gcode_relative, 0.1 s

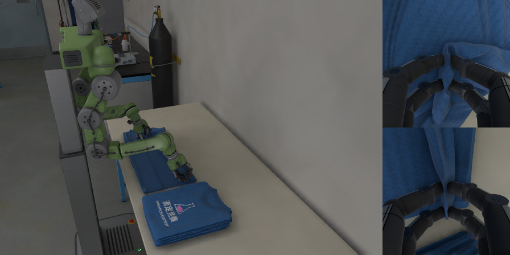R 404 -264 30, 42 -1 -91, 91 0 42, 0, tips 18 -8 144, 18 7 144, -18 8 144, -18 -7 144. L 303 204 35, 34 25 -91, 73 54 42, 1, tips 18 9 144, 18 -8 143, -18 -8 143, -18 8 143. Base. Camera -18 -1499 982, 31 84 -46, 94 -35 0

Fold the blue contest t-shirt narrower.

T2 G91 G1 X-1.3 Y0.0 Z-0.3 A0.0 B0.0 C0.0 S0.0
